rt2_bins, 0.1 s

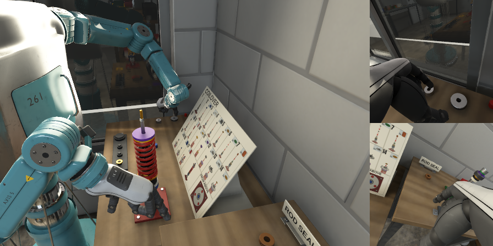R 439 -220 920, 0 14 -99, 100 -4 0, 72, tips 15 -12 123, 16 105 124, 6 44 74. L 374 483 771, 15 46 -88, 95 -31 0, 34, tips 15 -13 124, 15 -81 125, 6 -44 74. Base. Camera 573 -535 1329, -10 85 -51, 99 12 0

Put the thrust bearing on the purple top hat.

0 128 128 128 128 128 128 65 128 128 128 128 128 128 128 128 128 129 131 127 128 128 125 165 128 128 128 128 128 128 128 128 128 128 128 128
